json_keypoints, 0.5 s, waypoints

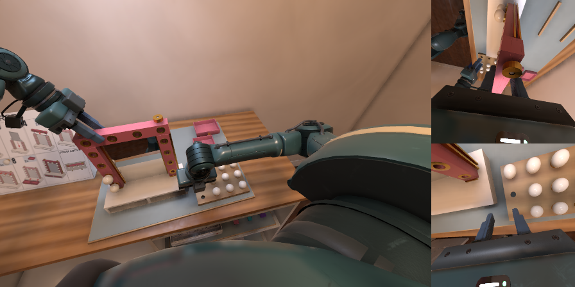R 395 -167 98, 29 1 -96, -28 -95 -10, 40. L 573 13 297, -13 -42 -90, 95 -32 1, 31. Base. Head -35 44. Camera 95 -47 605, 59 -41 -69, -57 -82 0
{"right": {"points": [360.4, -168.5, 212.4, 403.9, -138.6, 100.5, 386.7, -196.2, 94.7]}, "left": {"points": [588.2, 62.9, 405.3, 597.1, 5.0, 297.5, 548.4, 21.2, 297.0]}, "base": [0.0, 0.0, 0.000], "head": [-0.611, 0.769]}

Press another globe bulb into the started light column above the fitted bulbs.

{"right": {"points": [367.9, -249.7, 209.6, 371.7, -208.3, 93.0, 351.9, -265.2, 87.9]}, "left": {"points": [586.9, 60.4, 392.7, 580.3, 8.2, 284.4, 561.3, 14.5, 284.3]}}
